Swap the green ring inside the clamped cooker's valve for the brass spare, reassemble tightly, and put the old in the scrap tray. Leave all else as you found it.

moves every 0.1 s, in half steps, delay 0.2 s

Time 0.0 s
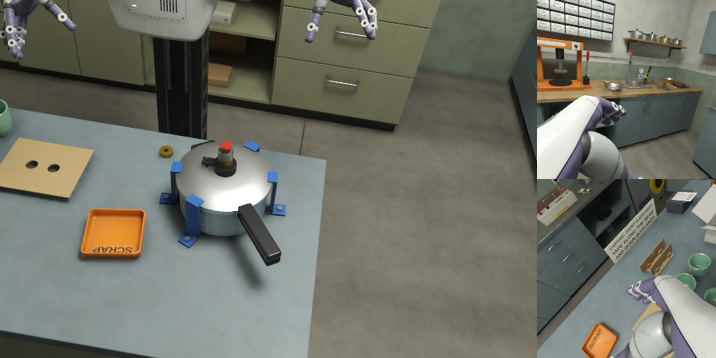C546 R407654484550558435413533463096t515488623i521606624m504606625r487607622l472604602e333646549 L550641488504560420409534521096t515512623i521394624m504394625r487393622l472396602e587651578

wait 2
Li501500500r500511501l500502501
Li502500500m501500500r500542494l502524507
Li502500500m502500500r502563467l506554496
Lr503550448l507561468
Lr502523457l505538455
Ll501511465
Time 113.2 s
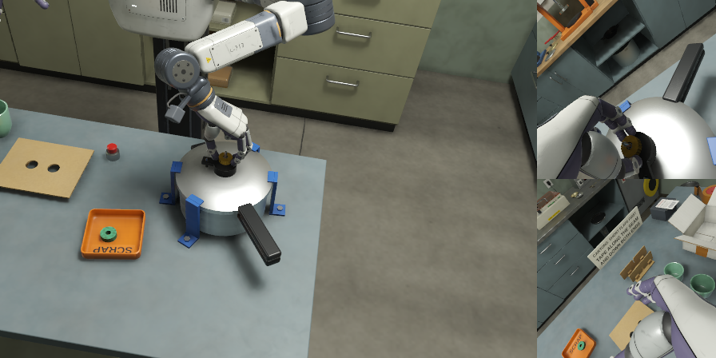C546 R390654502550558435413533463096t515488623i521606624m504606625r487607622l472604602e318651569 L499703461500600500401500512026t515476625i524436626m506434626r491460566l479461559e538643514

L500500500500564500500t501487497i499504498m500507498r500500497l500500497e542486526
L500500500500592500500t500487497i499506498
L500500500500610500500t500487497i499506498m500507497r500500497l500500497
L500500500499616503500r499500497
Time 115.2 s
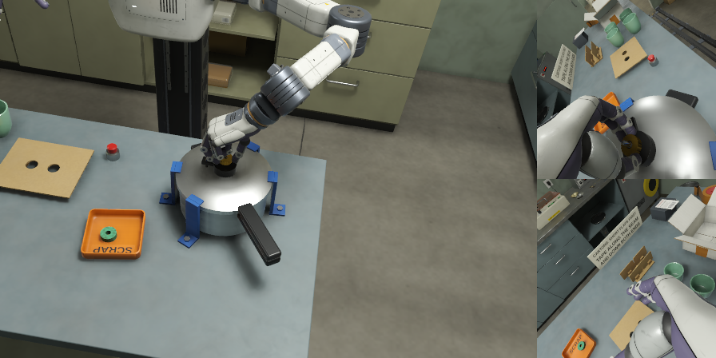C546 R390654502550558435413533463096t515488623i521606624m504606625r487607622l472604602e318651569 L499703461500600499598500482022t515472624i524436625m506436625r490458556l478458551e559663523

L503500501502430499500t500502500i500497500m500497500e547488544
L503500501502400499500t500504500i500495500m500495500
L500500500501394502500t500506500i500494500m500493500r500501504l500501503
L498500501501400502500t500504500i499495500m500494499
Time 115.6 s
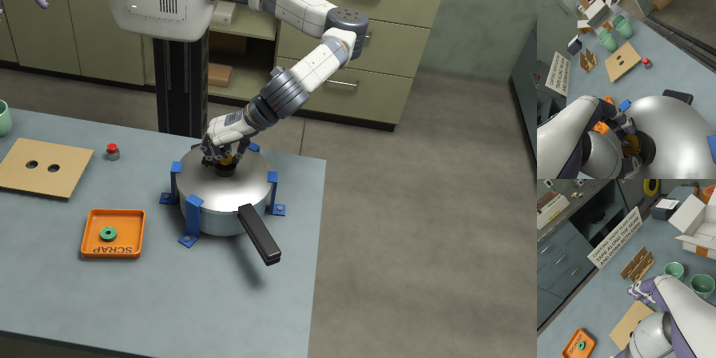C546 R390654501550558435413533463096t515488623i521606624m504606625r487607622l472604602e318651569 L499703461501600499600499506027t515474624i525432625m506433626r490458556l478458551e566661530

L498498501501404502500i499498500m500497499r501503504l501503504
L498500501501408502500m500500499r500501505l501501504e517480525
L498500501500410500500m500501500l500500503
L500500500500408500500r500499503l500500503
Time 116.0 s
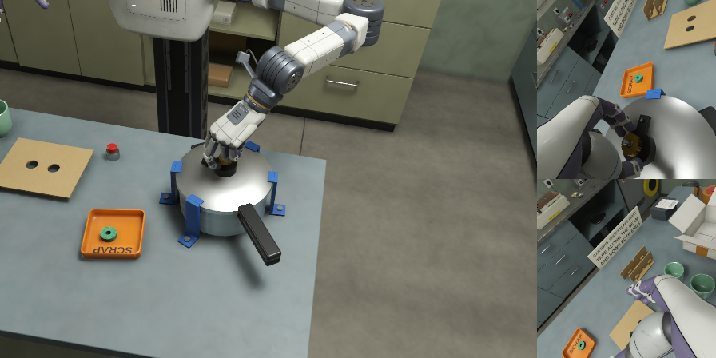C546 R390654502550558435413533463096t515488623i521606624m504606625r487607622l472604602e318651569 L499703461500600500572500570037t515479624i524427625m506427625r490460561l479461555e572659538

L499500498500404500500r500500502
L499500498500398500500r500500502
L499500498500392500500l501500501
L499500498500384500500e430478434
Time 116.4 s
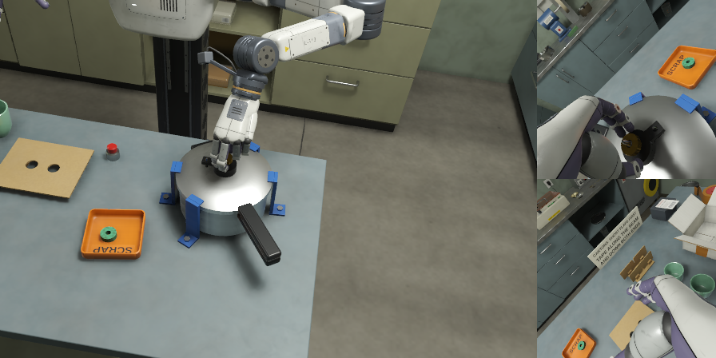C546 R390654502550558435413533463096t515488623i521606624m504606625r487607622l472604602e318650569 L499703461500600500514500599037t515479624i523428625m506427625r490460565l478461558e569655534

L499500498502382499500
L499500498502382499500e407478430
L500502500503382498500e404462441
L500502500503392498500t500495500i500505500m500504500e406446456
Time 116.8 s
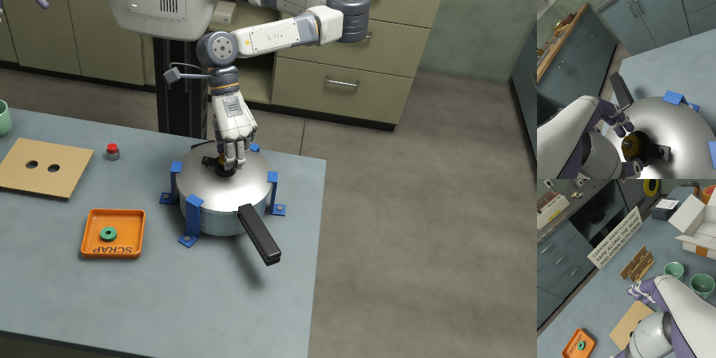C546 R390654502550558435413533463096t515488623i521606624m504606625r487607622l472604602e318651569 L499703461499600500438499578037t515479624i523428625m506427625r490460566l479461559e554651521

L498498501501412497500e422450472
L499498503501438497500i500505500m500504500e443464483
L501498502502470499500t500496500i500505500m500504500
Lt500496500i500505500m500504500
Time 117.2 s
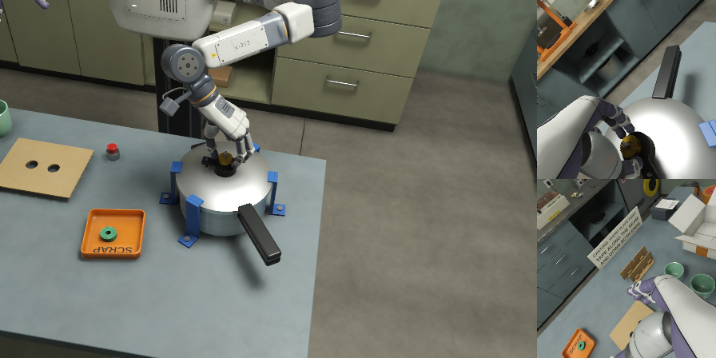C546 R390654502550558435413533463096t515488623i521606624m504606625r487607622l472604602e318651569 L499703461500600499402500520029t515475624i523432625m506431625r490460566l479461559e538642515

Lt500501500i500505500m500504500
L500500500500500500500i500499500m500505500
Lt500497499i500502499m500501500
Lt501489498i499505499m500502499r500500499l500500499
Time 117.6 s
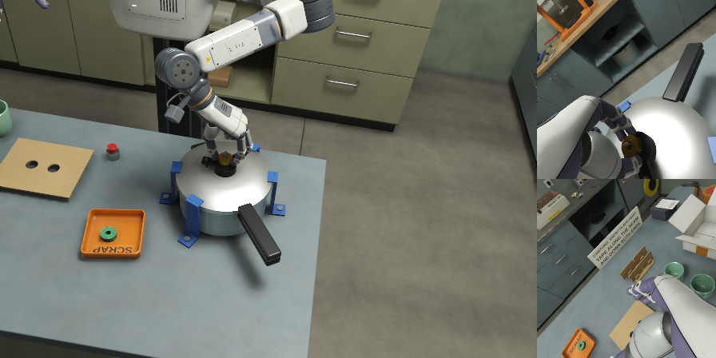C546 R390654502550558435413533463096t515488623i521606624m504606625r487607622l472604602e318651569 L499703461500600500401500512025t515476625i524435626m506435625r490460566l479461559e537642515

L499502498500518500500t501484497i499507498m500504498r500500497l500500497
L499500498500542500500t501486497
L500500500500574500500t501486497i499508498m499506498r500500497l501499497e551490530
L502502499501598502500t501488497i499507498r500500497l501499498
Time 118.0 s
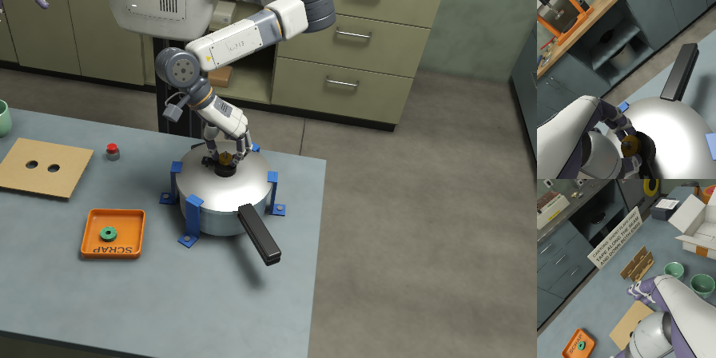C546 R390654502550558435413533463096t515488623i521606624m504606625r487607622l472604602e318651569 L499703461500600500403500526023t515473624i524436625m507435625r490460563l479461557e540641516

L502500499501614502500l501499498
L500500500498616501500t501487497i499507498r500500497l500500498e593518561
L500502500498618501500t501485496i499508498l500500498
L500500500500616500500t501483495i499509497m500506497r500499497l500500498e579530565
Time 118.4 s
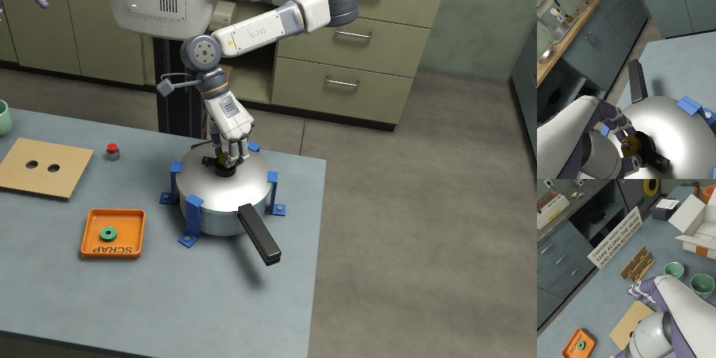C546 R390654502550558435413533463096t515488623i521606624m504606625r487607622l472604602e318651569 L499703461500600500447500585022t515473624i524436625m506436625r490460560l479460554e556643526

L500500500500608500500t501482495m500507497l500499498
L500500500498598501500r500499498
L500500500499592503500r500499498
L500500500499588503500e520522518
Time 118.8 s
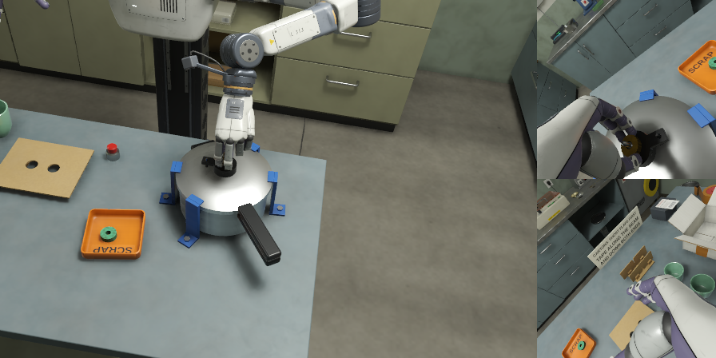C546 R390654502550558435413533463096t515488623i521606624m504606625r487607622l472604602e318651569 L499703461501600500522500598022t515473624i524436625m506436625r490459557l479459552e569649537

L500500500500586500500
L500500500500586500500t500483495r499499499l500499499
L499500498500590500500e489550474
L500500500498594501500e477562458
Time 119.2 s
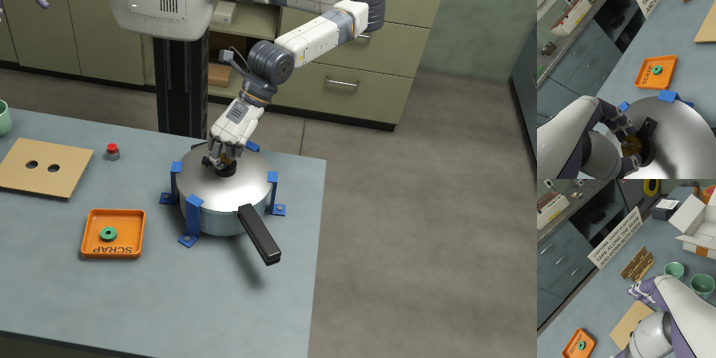C546 R390654502550558435413533463096t515488623i521606624m504606625r487607622l472604602e318651569 L499703461500600500575499567022t515473624i524436625m506436625r490458556l478459551e571654537

L500500500500604500500
L500500500500608500500
L500500500500596500500
L500500500500568500500t500487497i499508498m500505498
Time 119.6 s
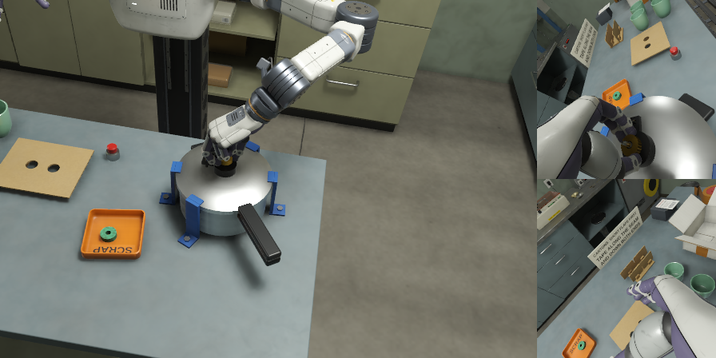C546 R390654502550558435413533463096t515488623i521606624m504606625r487607622l472604602e318650569 L499703461500600500600500502022t515472624i524436625m506436625r490457556l478458551e564663527

L500500500500516500500t500496499i499503499m500502499
L500500500502466499500t500501500i500499500m500499500e522490522
L501500502501424497500t500503500i500496500m500496500
L500500500501398497500t500504500i500495500m500495500
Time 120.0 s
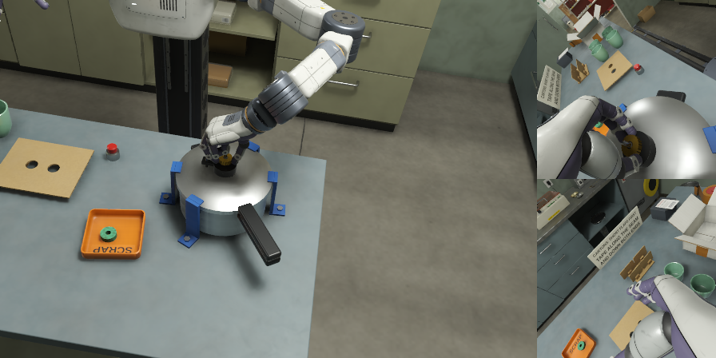C546 R390654501550558435413533463096t515488623i521606624m504606625r487607622l472604602e318651569 L499703461499600500599501485024t515474624i524435625m506435625r490457556l478458551e560663524

L500500500500394500500t500506500i499493500m500493500r500500503l500502504
L501500502498402501500t500503500i499495500m500495500r500501503l500501503
L501498502498406501500r500502507l501502505e526478536
L498500501500408500500m501500500r500501503l501501502
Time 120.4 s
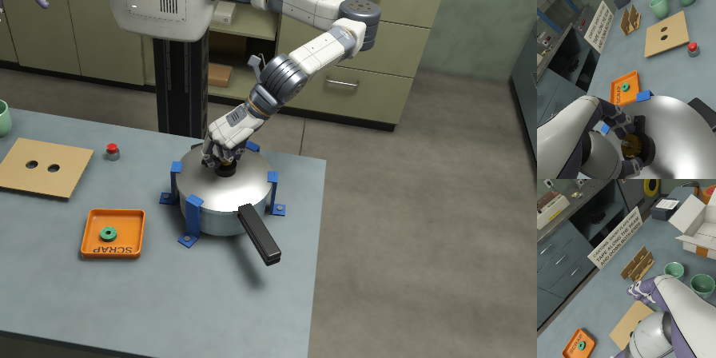C546 R390654502550558435413533463096t515488623i521606624m504606625r487607622l472604602e318651569 L499704461500600500585500553036t515479624i524428625m506428625r490458558l478459553e571661535

L497500499500410500500r500500502l500500502
L499502498500408500500r500500502l500500502
L499500498500404500500
L500500500500398500500r500500502
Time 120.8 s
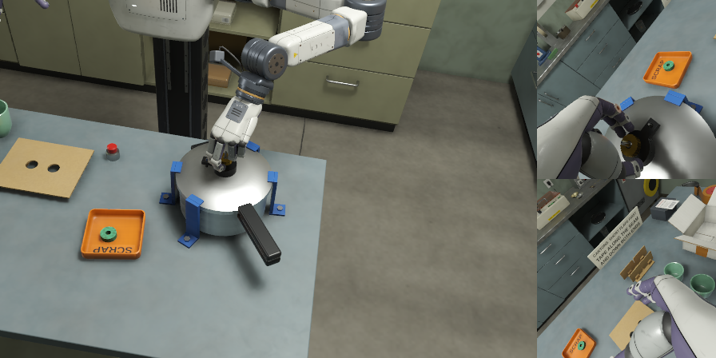C546 R390654502550558435413533463096t515488623i521606624m504606625r487607622l472604602e318651569 L499704461500600500536500593036t515479624i523427625m507428625r490459562l478460556e572657537

L500500500500390500500r500500502l501500502
L499500498500384500500r500500502
L499500498502382499500e416476429
L499500498502382499500r500501501
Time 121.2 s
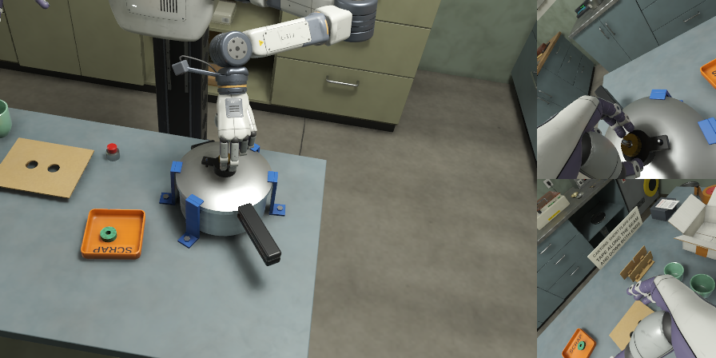C546 R390654502550558435413533463096t515488623i521606624m504606625r487607622l472604602e318651569 L499703461499600500461500592036t515479624i523427625m507428625r490459565l479461559e562654527

L500500500502382499500e405464443
L499502503503394498500t500495500i500505500m500504500e407446458
L500498500503416498500e425446475
L500498500502446499500t500495500i500505500m500504500e452468487
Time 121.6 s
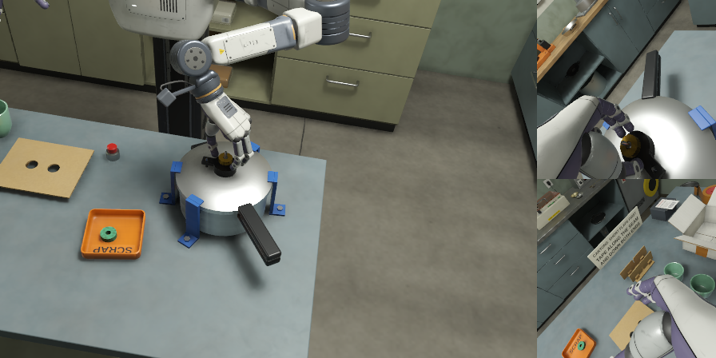C546 R390654501550558435413533463096t515488623i521606624m504606625r487607622l472604602e318651569 L499704461499600500407499536035t515478624i523428625m507429625r490460566l479460559e544646516

Lt500496500i500505500m500504500
L500500500500494500500t500496500i500505500m500504500
Lt500501500i500505500m500504500
L500502500500512500500t500496499i500501500m500501500e503490505
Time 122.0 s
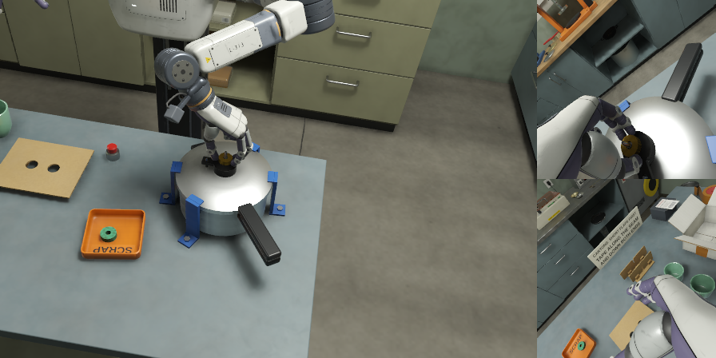C546 R390654502550558435413533463096t515488623i521606624m504606625r487607622l472604602e318651569 L499703461500600500401500512025t515474625i524434626m507434625r490460566l479460559e538642514

L500502500500534500500t501489497i499504498m499503498r500499498l500500499
L500500500500564500500t502482495i499506497m499506497r500500497l500500497e540488525
L500500500500592500500t501482495i499508497m500507497r500500497
L501500502500610500500r500500497l501499498
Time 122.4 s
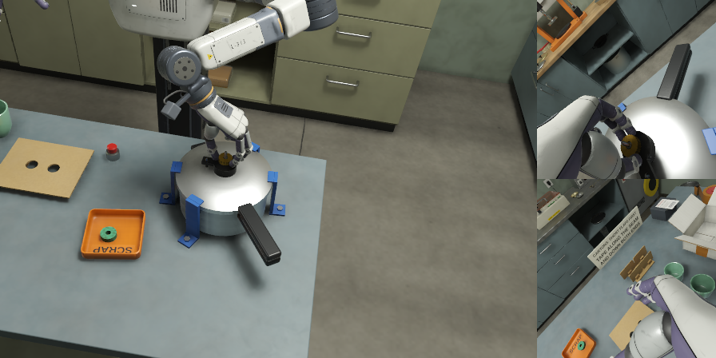C546 R390654502550558435413533463096t515488623i521606624m504606625r487607622l472604602e318651569 L499704461500600500406500535023t516472624i523435625m506434625r490460564l478460558e542640517

L503500501500618500500r500500497l501499498
L502500499500616500500l501499498
L502500499498618501500r500500497l500500498e584534566
L502500499498612501500
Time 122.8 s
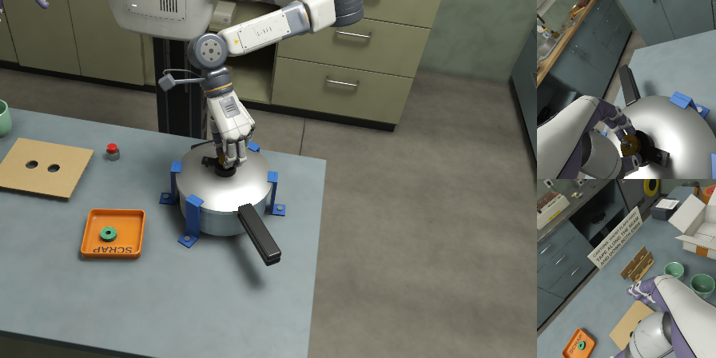C546 R390654502550558435413533463096t515488623i521606624m504606625r487607622l472604602e318651569 L499704461500600501460499592022t516472624i524435625m506435624r490460561l479459555e559644528

L502498499499602503500r500499497l500500498
L502500499501594502500
L502498499499590503500e522520522
L501498497499586503500r500499499l500499498
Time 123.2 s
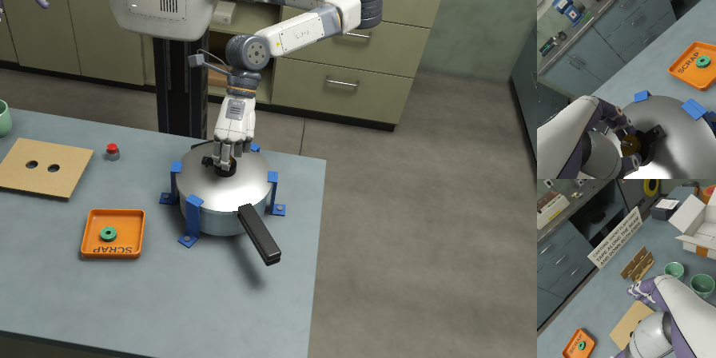C546 R390654502550558435413533463096t515488623i521606624m504606625r487607622l472604602e318651569 L499704461501600501533499594022t516472624i524435625m506434624r490459558l478459553e571651537

L501498497499584503500
L499500498500588500500e491546477
L499500498500592500500t499484496r500499499e481556465
L501500497501600502500
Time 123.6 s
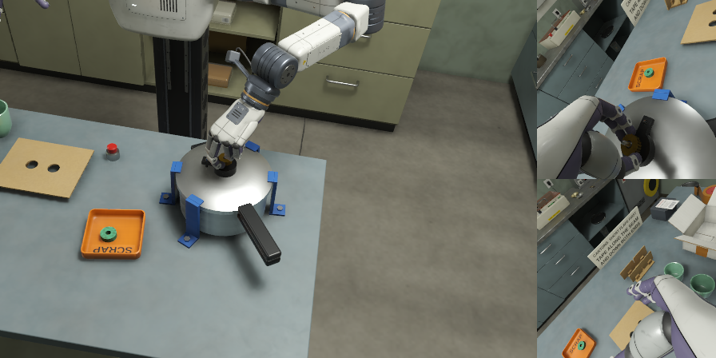C546 R390654502550558435413533463096t515488623i521606624m504606625r487607622l472604602e318651569 L499704461501600500582499558022t516472624i524435625m506434625r490458557l478458551e571656537

L499500498503608501500
L499500498503598501500
L497498499502578503500
L497498499501548502500
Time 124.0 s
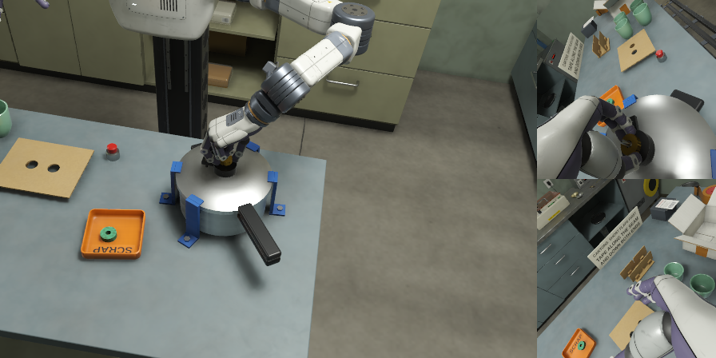C546 R390654502550558435413533463096t515488623i521606624m504606625r487607622l472604602e318650569 L499704461501600499599499490022t516471624i524435625m506434625r490458556l478458551e562663525

L498498501503522501500
Le491494493
hold
hold
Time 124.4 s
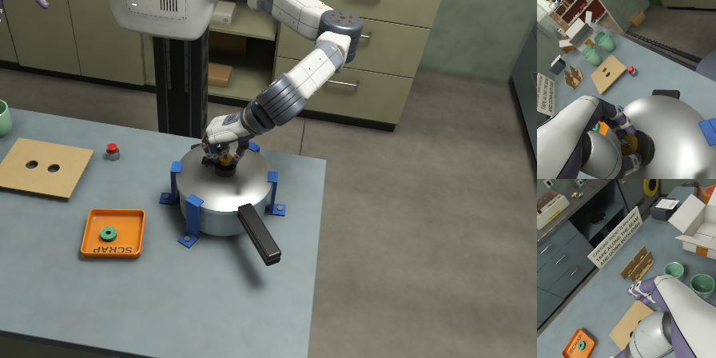C546 R390654502550558435413533463096t515488623i521606624m504606625r487607622l472604602e318650569 L499704461500600500595500469022t515471624i524435625m506434625r490458556l478458551e557663521

hold
L497500499500476500500t500490497i499506499m500505498
L499500498500450500500t500498500i500501500m500501500
L500498500500418500500t500501500i500498500m500498500e557494552
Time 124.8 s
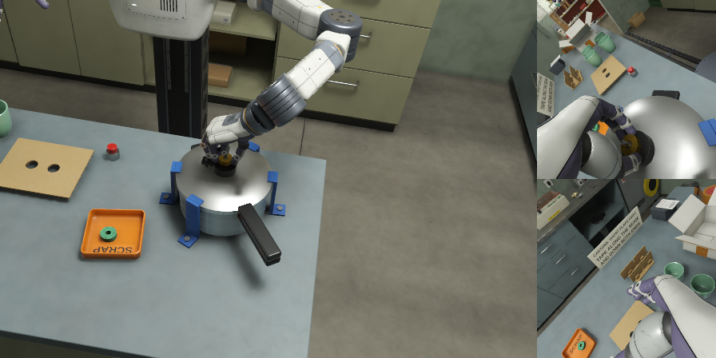C546 R390654501550558435413533463096t515488623i521606624m504606625r487607622l472604602e318650569 L499704461500600500597500474022t515472624i524435625m507434625r490458556l478458551e558663522

L500500500500398500500t500503500i500496500m500496500
L500500500500396500500t501506500i500494500m500494500r500500501l500500501
L498500501498402501500t501506499i499494500r500500503l500501503e539482549
L498500501498406501500t500504500i499497500r500501504l501503504
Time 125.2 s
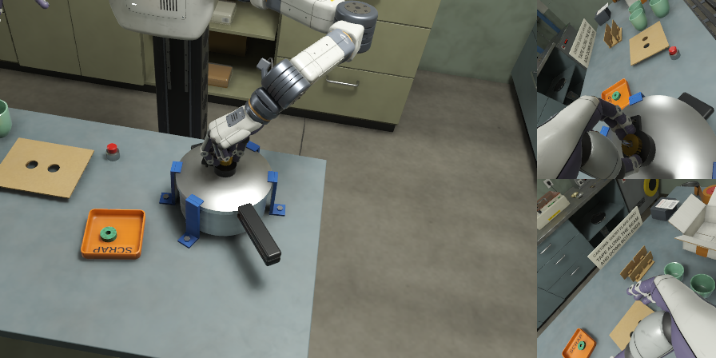C546 R390654502550558435413533463096t515488623i521606624m504606625r487607622l472604602e318650569 L499704461501600500593499538030t515476625i524431625m507430625r490458556l478458551e569661533

L498500501501410502500t500501500r500502507l500501504
L500500500501408502500r500500504l500501502
L500500500500406500500t500499500r499500503l500500502
L499500498500404500500r500500502
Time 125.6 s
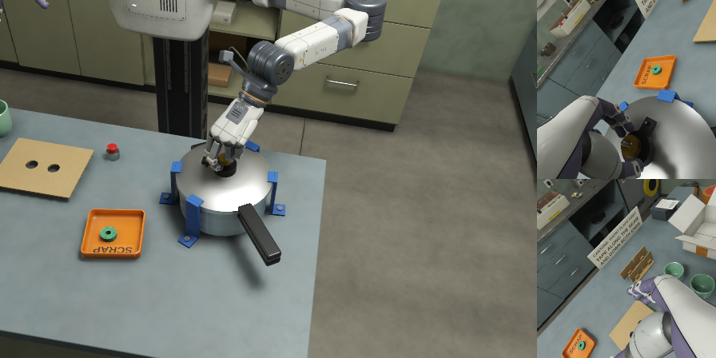C546 R390654502550558435413533463096t515488623i521606624m504606625r487607622l472604602e318651569 L499704461500600500551500586037t515479625i523428625m507427625r490459563l478460555e572657538

L499500498500398500500r500500502l501500502
L499500498500390500500r500500502e443474443
L499500498500382500500l500500502
L499500498502382499500r500501501l500500502
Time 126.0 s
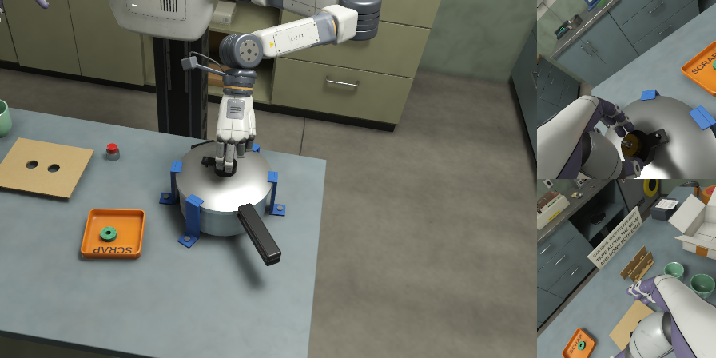C546 R390654502550558435413533463096t515488623i521606624m504606625r487607622l472604602e318651569 L499704461499600500481500598036t515479624i523428625m507427625r490459565l479461557e565654530

L500502500502380499500e408480432
L498502501503382498500e403460444
L498500501503396498500t500495500i500505500m500504500e408446460
L500498500502418499500
